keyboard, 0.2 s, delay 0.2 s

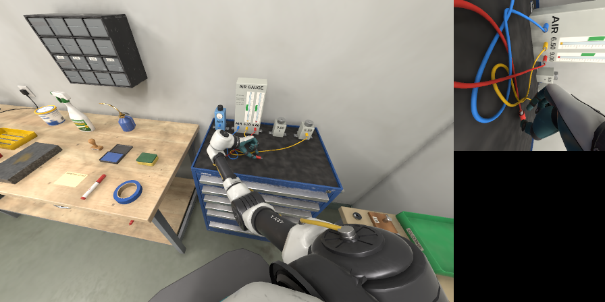R 145 549 543, 70 65 -28, 41 -5 91, 12, tips 15 28 124, 15 65 125, 6 44 74, -10 40 66, -21 39 59. Base. Camera 574, 0 70 72, 100 0 0

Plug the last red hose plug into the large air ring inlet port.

> d1 f4 s1 x1
